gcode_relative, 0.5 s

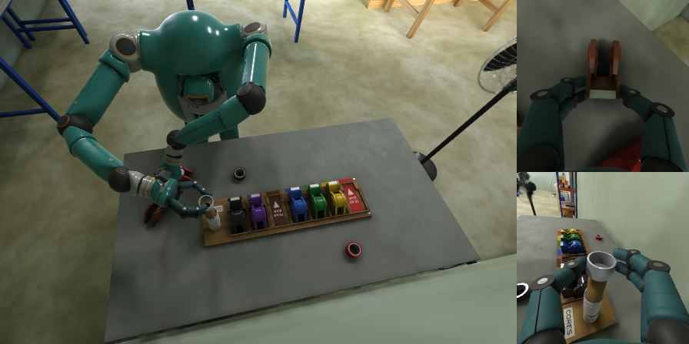R 617 -21 230, 36 91 -21, 92 -31 22, 37, tips 0 -31 146, 12 22 146, -12 24 146. L 486 -195 41, 54 -41 -73, -61 -80 0, 38, tips 0 28 145, 12 -28 146, -12 -28 146. Base. Camera 909 72 879, -49 11 -87, 18 98 3

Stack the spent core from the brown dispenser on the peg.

T1 G91 G1 X0.4 Y-0.4 Z-54.8 A0.0 B0.0 C0.0 S35.0
T1 M100 (thumb) 0.0 -1.4 0.1
T1 M100 (middle) 0.0 1.7 1.0
T2 G91 G1 X0.0 Y0.0 Z0.0 A0.0 B0.0 C0.0 S23.4
